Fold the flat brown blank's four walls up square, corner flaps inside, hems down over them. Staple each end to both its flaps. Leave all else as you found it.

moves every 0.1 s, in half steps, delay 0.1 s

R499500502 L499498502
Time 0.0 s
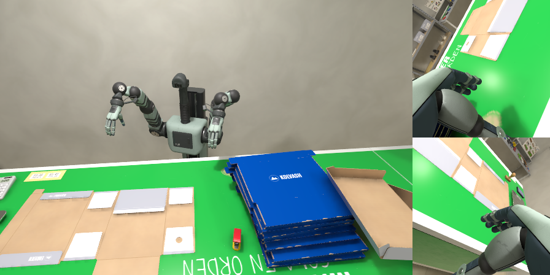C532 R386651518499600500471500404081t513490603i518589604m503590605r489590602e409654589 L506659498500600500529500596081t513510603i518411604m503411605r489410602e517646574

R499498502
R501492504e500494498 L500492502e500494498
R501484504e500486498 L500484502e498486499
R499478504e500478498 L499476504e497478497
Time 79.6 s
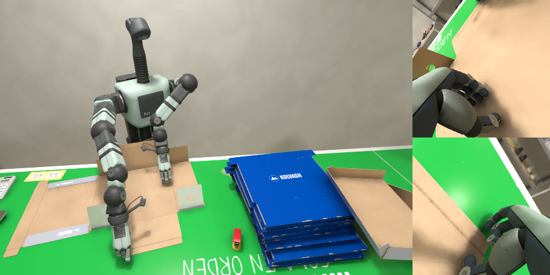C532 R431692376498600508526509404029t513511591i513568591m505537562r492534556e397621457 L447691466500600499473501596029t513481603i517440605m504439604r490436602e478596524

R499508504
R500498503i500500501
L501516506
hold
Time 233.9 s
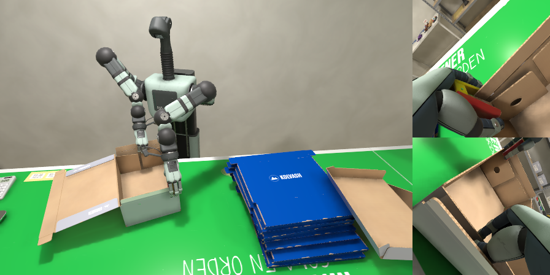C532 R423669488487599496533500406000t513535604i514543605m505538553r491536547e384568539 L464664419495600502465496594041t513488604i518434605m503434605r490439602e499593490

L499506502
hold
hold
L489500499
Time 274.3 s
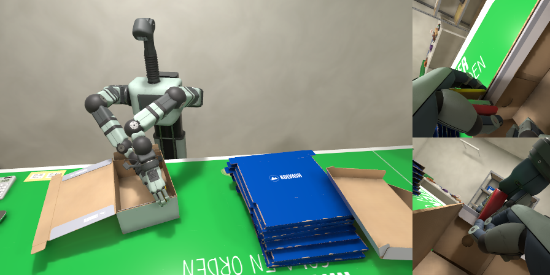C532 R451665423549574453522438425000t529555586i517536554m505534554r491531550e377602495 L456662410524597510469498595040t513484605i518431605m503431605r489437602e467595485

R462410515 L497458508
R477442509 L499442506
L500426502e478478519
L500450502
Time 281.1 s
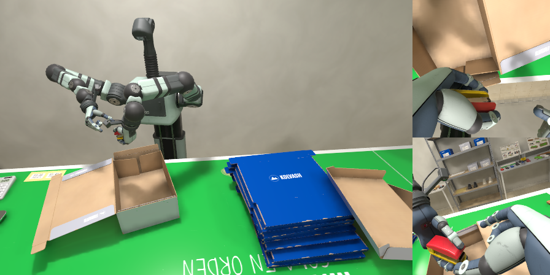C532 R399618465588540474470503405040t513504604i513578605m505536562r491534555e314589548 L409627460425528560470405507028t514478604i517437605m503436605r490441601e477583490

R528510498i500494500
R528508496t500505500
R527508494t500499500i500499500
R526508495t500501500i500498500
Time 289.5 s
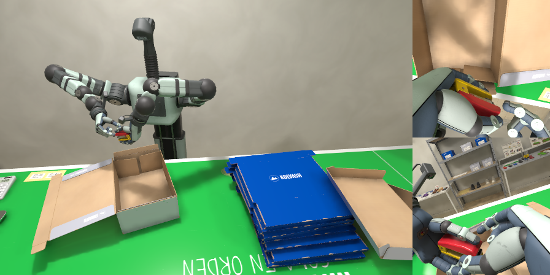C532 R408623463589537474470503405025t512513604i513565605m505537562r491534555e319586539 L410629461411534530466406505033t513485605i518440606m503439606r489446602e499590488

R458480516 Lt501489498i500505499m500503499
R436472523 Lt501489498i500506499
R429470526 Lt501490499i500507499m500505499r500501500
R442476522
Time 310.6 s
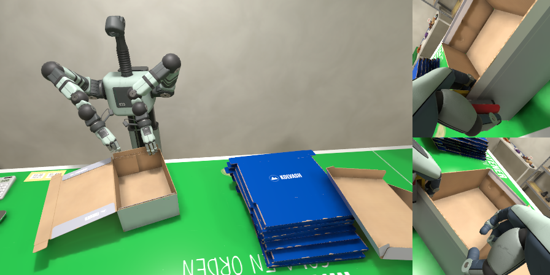C532 R400653473522596517562500421014t514520590i514558592m505536563r492534555e324580528 L431666488510599508464497593029t513481604i518440605m503439605r490444602e459576538

R500500500
hold
Rt501500500i500501500
Rt513507502i499509504m500500506r500500502
Rt532522499i500526507m499511529r499500515
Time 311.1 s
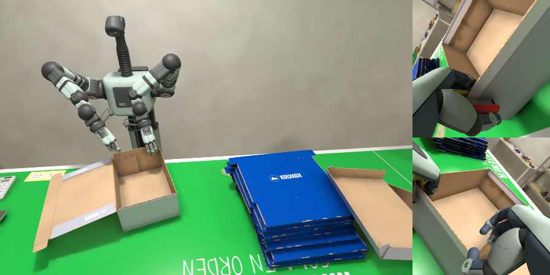C532 R400653473522596517562500421014t514521590i514558592m505536562r492534555e324580528 L431666488510599508464496593029t513481604i518440605m503439605r490444602e459576538

Rt539537490i502546499m498550542r497524541
Rt528548477i506550485m499586519r494567538
Rt503548470i507531486m500576496r495583511
Rt491532479i506513491
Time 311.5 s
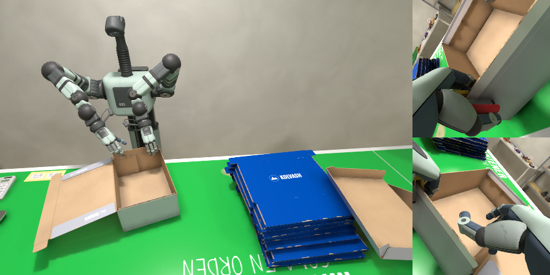C532 R400653473522596517562500421027t556554583i516604593m503583607r489557598e324580528 L431666488510599508464496593029t513481604i518440605m503439605r490444602e459576538

Rt492515489r499525486
Rt497502500i501484510m500492505r500503497
Rt501490510i498441511m500450516r501473513
Rt494480518i496422481m500416492r504430505
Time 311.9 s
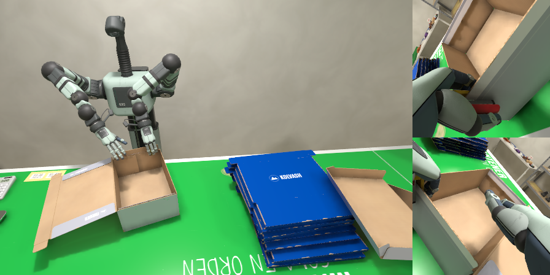C532 R400653473522596517562500421020t550585563i522613588m504622592r486616587e324580528 L431666488510599508464496593029t513481604i518440605m503439605r490444602e459576538

Rt482474519i496441460m501426457r506420469
Rt480480512m499461452r505448450
Rt486490505r502483462
Rt494495501i500500495
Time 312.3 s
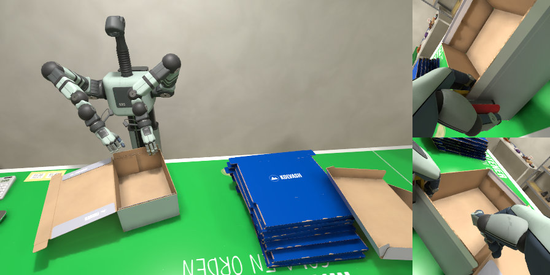C532 R400653473522596517562500421000t535561584i517535561m504534565r492531567e324580528 L431666488510599508464496593029t513481604i518440605m503439605r490444602e459576538

Rt499497502i500500495m500500495r500500495
R496500508498502498500t500497501m500501496r500501496
R485502525488506494500
R474506543480510487500
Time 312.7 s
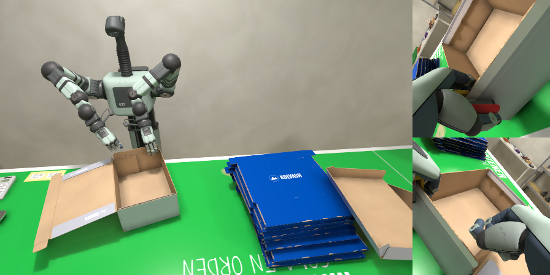C532 R399653473522596516561499421000t529555586i517535554m505533555r492531551e323580528 L431666488510599508464496593029t513481604i518440605m503439605r490444602e459576538

R468508553477512483500t499500499e433502517
R468508555475512483500
R470508553475512483500
R478512551477512483500
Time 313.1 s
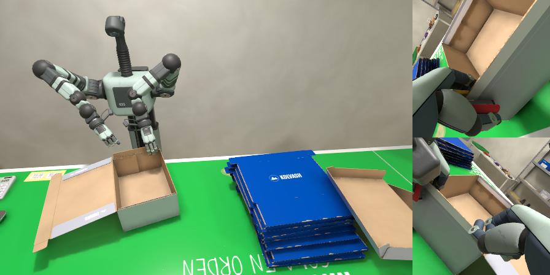C532 R394655483534594498553479418000t529554586i517535553m505534554r492531550e310579532 L431666488510599508464496593029t513481604i518440605m503439605r490444602e459576538

R504522546477510485500
R528534541475510485500
R541540538475512483500
R539538536477512483500
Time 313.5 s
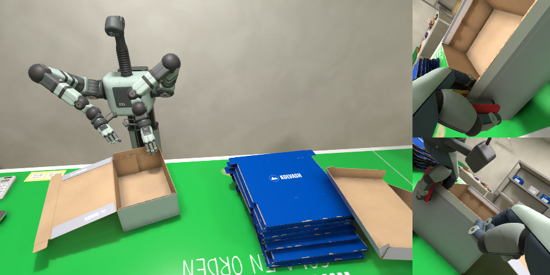C532 R394659493544587477543458420000t529554585i517535553m505534554r492531550e307585529 L431666488510599508464497593029t513481604i518440605m503439605r490444602e459576538

R527524527484508489500e512584456
R513514515490506494500e501570472
R511510514492502494500e509562478
R513508515492502494500e521562477
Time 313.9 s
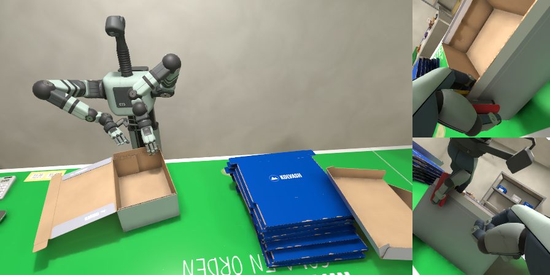C532 R401665498550579464533444424000t529554585i517535553m505534554r492531550e311604519 L431666488510599508464496593029t513481604i518440605m503439605r490444602e459576538

R514508513492502496500e531566477
R516508513490502496500e549574474
R512508510490504494500e561584480
R532512511494504496500e557592486
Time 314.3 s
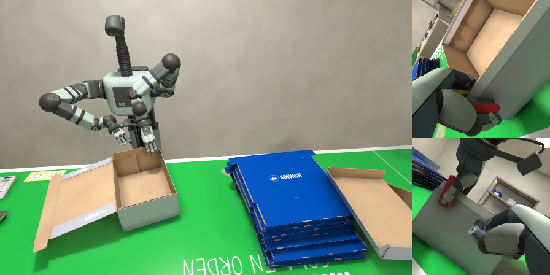C532 R403667500551576460530440426000t529554585i517535553m505534554r492531550e318615515 L431666488510599508464496593029t513481604i518440605m503439605r490444602e459576538

R567514517e558602496
R589512519498502500500e566602507 Lt503461481m502514495
R591512522e574574511
R572508513e546542510
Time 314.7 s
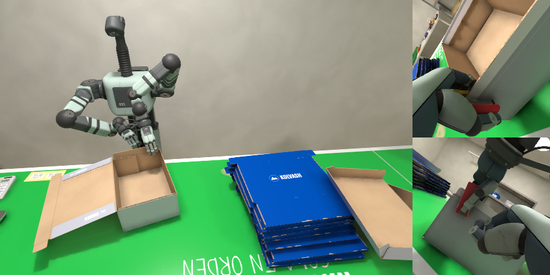C532 R419671503552574457528438426000t529554585i517535553m505534554r492531550e336640514 L431666488510599508464496593029t513481604i518440605m504439605r490444602e459576538

R546504500e504534508 Lm500513496
R527502481e465546513
R513502464e449558518
R503502472502500500500e461542515
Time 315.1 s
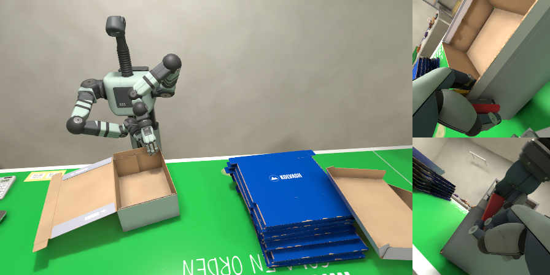C532 R429672500551574456528438427000t529554585i517535553m505534554r492531550e333649517 L432666488510599508464496593029t513481604i518440605m505439605r490444602e459575537

Re482520507
R500498502
hold
hold
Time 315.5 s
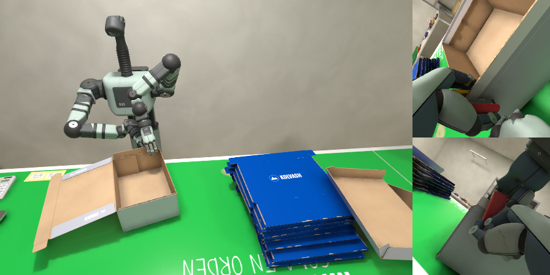C532 R430672498551574457528438427000t529554585i517535553m505534554r492531550e331651518 L431666488510599508464496593029t513481604i518440605m505439605r490444602e459576537

hold
R498500500
R500500494
R502500492
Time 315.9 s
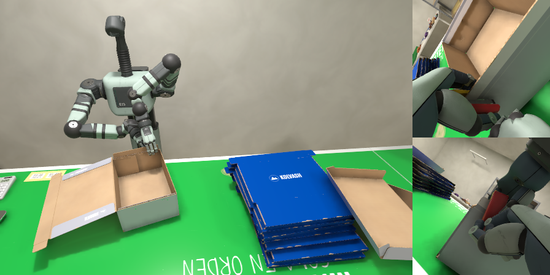C532 R430672497551574457528438426000t529554585i517535553m505534554r492531550e330651518 L431666488510599508464496593029t513480604i518440605m505439605r490444602e459576537

R502500492 Lr501506498
R502500492
R502500490i500501500
R504500488i500501501 Lt504463482i498526490m499514495
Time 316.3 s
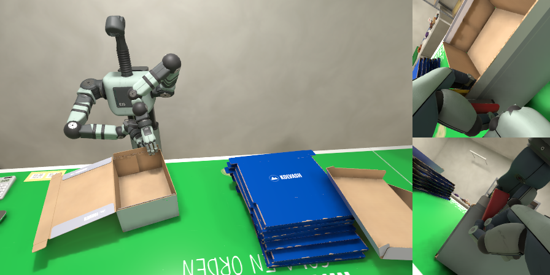C532 R431672495552574457528438427000t529554585i517534553m505534553r492531550e330653518 L432666488510599507463497593028t512479604i519439605m505438605r490445602e459576538

R505500486
R505500486i501501502 Lt505464482i500528490m500517495r500506498
R503498484m500501502 Lt506464482i502529490m500518494
R503500482 Lt507463480i504527491m500516496r500505499
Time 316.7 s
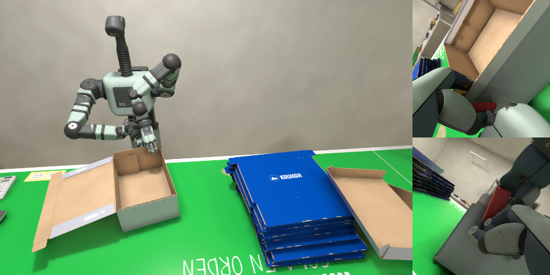C532 R432672494552573457528437427000t529554585i517535552m505533553r492531550e330653519 L432666487510599507464497593024t511476604i513440605m504439605r490445602e459576538

R503500482
R505500482
R507498480 Li490522492m501519494r501507498
R505498478 Lt505468482i489520492r501506498
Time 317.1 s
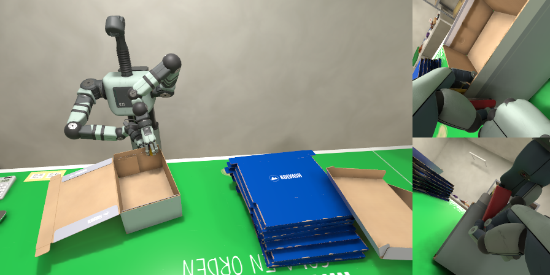C532 R432672492552573456528436428000t529554585i517534552m505533553r492531550e330654519 L432665486510599507463497593020t513473604i528444605m503436606r489443602e459576538

R505500478m500501503 Lt505470483i491521492m500519494r501506498
R505500476t500501500i500502503 Lt505473484m501519494
R507496476 Li495526491
R498498504500500500500i501502504m499501502 L498498502500500500500t504472483i496528490m502521494
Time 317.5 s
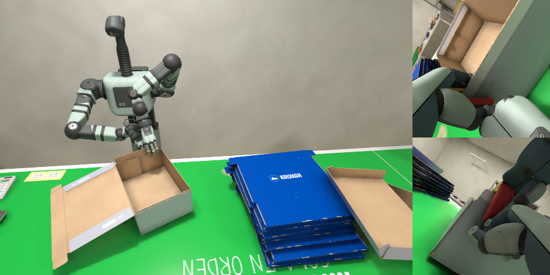C532 R433673490552573455529436429000t529554586i517534551m505534554r492531550e330654519 L433665486510599507463497593020t513469603i521438606m501434606r488442602e459576538

Rm499501501 Lt505472482
R504496504i501502504 L500500506
Ri500502503 Li493524491m502518495
hold
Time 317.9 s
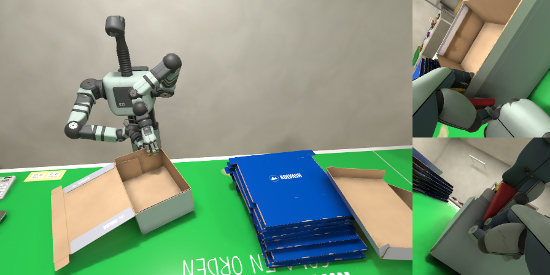C532 R433673490552572454529435430000t529555586i518535553m504534555r492531550e330653518 L433664485510599507463498593021t514471603i524441606m502436606r489444601e459575538

hold
R491494528m500500499 Lt504468482i495525491
R482492555500500500500e510480492 Lt505468481i495526490
R479494565i500499500 Lt504466480
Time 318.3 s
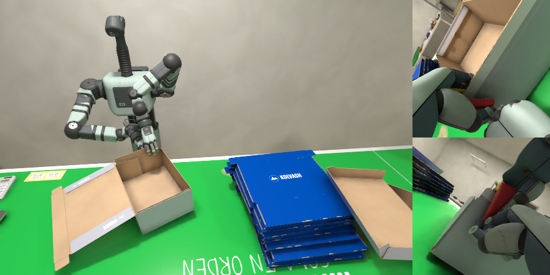C532 R432673494552572455529435429000t529555586i518537556m504535555r492531550e332651518 L433665486510599507463497593021t514472603i522441606m502436606r488444601e459575538

R478496561i500498498m500499499e544470490 Lt504466479
R482500543e540488498
R491502520i500500499
Ri500500499
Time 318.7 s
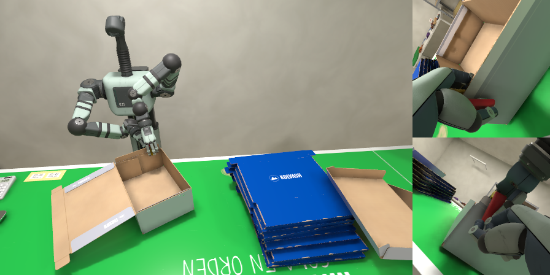C532 R428673504552573455529436429000t529555586i518536555m504534554r492531550e338647516 L433665486510599507463498593021t514472603i522441606m502437606r488445601e459575538

hold
hold
hold
hold
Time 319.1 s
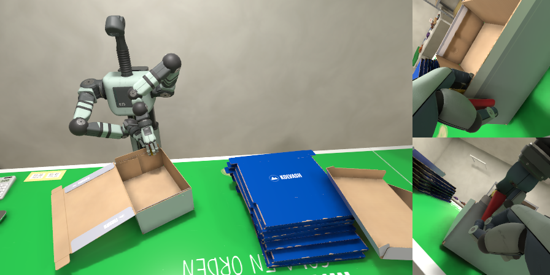C532 R428673504552573455529436429000t529555586i518536554m504534554r492531550e339647516 L433665486510599507463498593021t514472603i522441606m502437606r488445601e459575538

R500498506
hold
hold
Lt504466480i495524491m502516495r501503500
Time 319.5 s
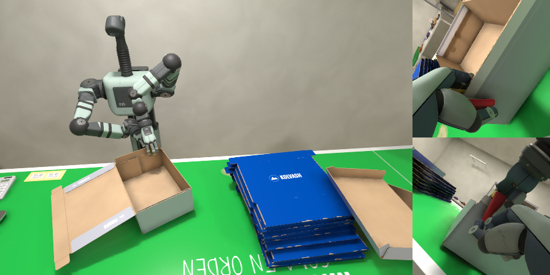C532 R428673504552573455529436429000t529555586i518536554m504534554r492531550e339647516 L433665486510599507463498593021t514472603i522441606m502437606r488445601e459575538

Lt501482493i497512497m501508498r501501500
Lt499500500i499500500m499500500r500500499
Lt500501500i499499500m500499500r500499500
R498500506
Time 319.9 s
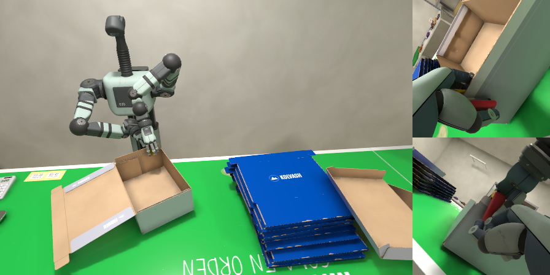C532 R428673504552573455529436429000t529555586i518536554m504534554r492531550e340647516 L433665486510599507463497593028t514477604i523439606m501434606r488443602e459575538

Lt500496499i499501500m501501500r501500500
Lt500497499i499500500m500501500r501499499
Lt499501499i499497499m500498499r501495499
Lt499507499i498496499m501497499r501492500
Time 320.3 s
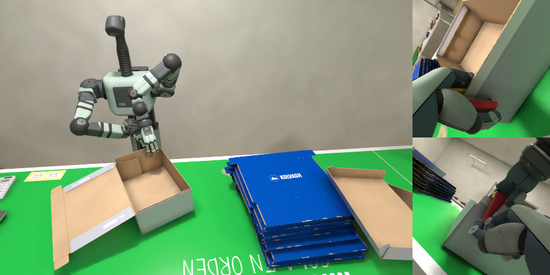C532 R428673504552573455529436429000t529555586i518536554m504534554r492531550e340647517 L433665486510599507463497593033t514479604i523437606m501431606r488441601e459575538

Lt498508500i495496499m502498499r501492500
Lt498504500i493499499m502500499r502495501
Lt499499501i495502500r502500501
Lr502502501
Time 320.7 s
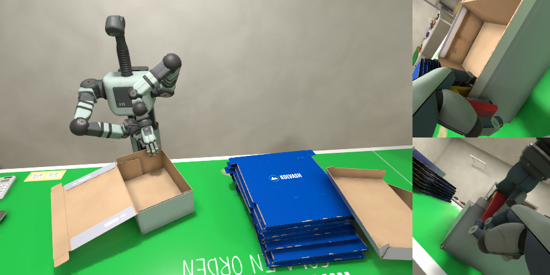C532 R428673504552573455529436429000t529555586i518536554m504534554r492531550e340647517 L433665486510599507463497593044t512485604i521433605m503426605r488434602e459575538

hold
hold
hold
Lm500502500
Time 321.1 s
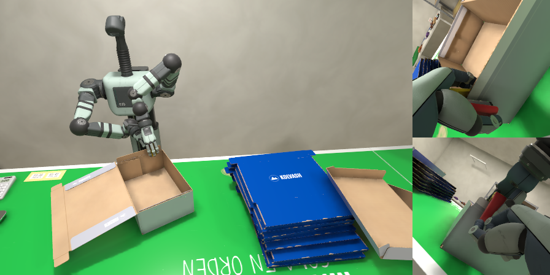C532 R428673504552573455529436429000t529555586i518536554m504534554r492531550e340647517 L433665486510599507463497593041t512483605i520434606m503426605r487436603e459575538

hold
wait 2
R464478491 L498484504
R431460477 L498470504
R417454475e374468499 L496464502
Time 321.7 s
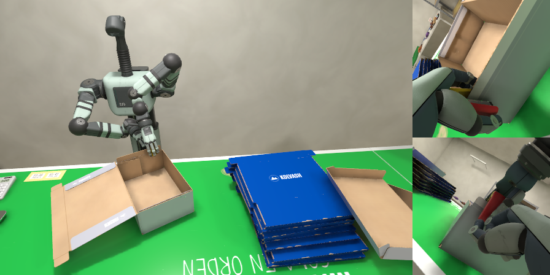C532 R425671503551573455529436429000t529555586i518536554m504534554r492531550e336645516 L433664486510599507463497593041t512483605i520434606m503427605r487436603e459575538

R421458477e365474515 L496462502
R450474488 L498444504
R484492501 L500428504
L504448504
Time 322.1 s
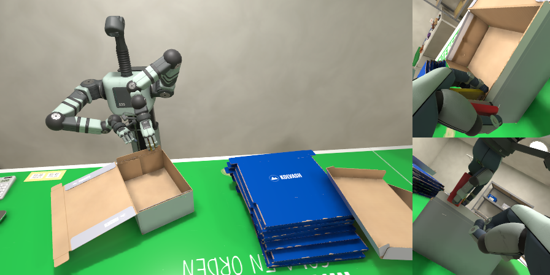C532 R410663497552573455529436429000t529555586i518536554m504534554r492531550e312639517 L432654486510599507463497593041t512483605i520434606m503427605r487436603e460571543

L504480502
hold
hold
hold
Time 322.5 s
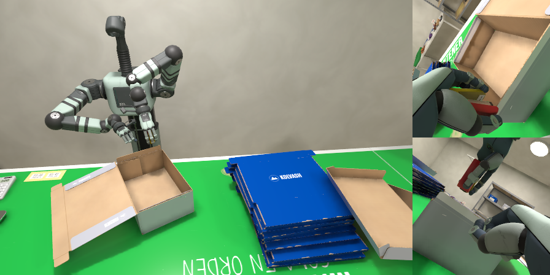C532 R410663498552573455529436429000t529555586i518536554m504534554r492531550e312639517 L433648486510599507463497593041t512483605i520434606m503427605r487436603e460568546

hold
hold
L500500504
R500500506 L500500504
